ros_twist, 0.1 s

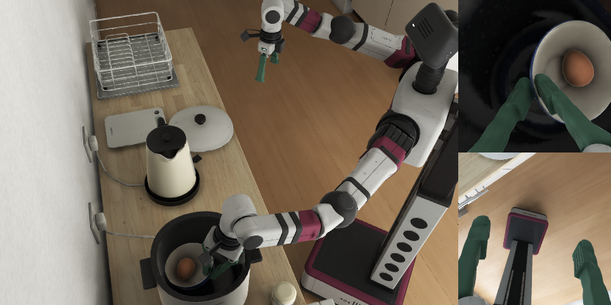R 526 37 255, 0 0 -100, 0 -100 0, 100. L 348 710 148, 18 33 -93, 97 8 22, 3. Camera 77 1122 1126, 32 -59 -74, -87 -49 1

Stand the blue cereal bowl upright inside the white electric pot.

right_twist: {linear: {x: 0.000, y: 0.000, z: 0.000}, angular: {x: 0.00, y: 0.00, z: 0.00}}
right_gripper: {position: 0.100}
left_twist: {linear: {x: 0.003, y: 0.002, z: -0.056}, angular: {x: 0.00, y: 0.00, z: 0.00}}
left_gripper: {position: 0.000}
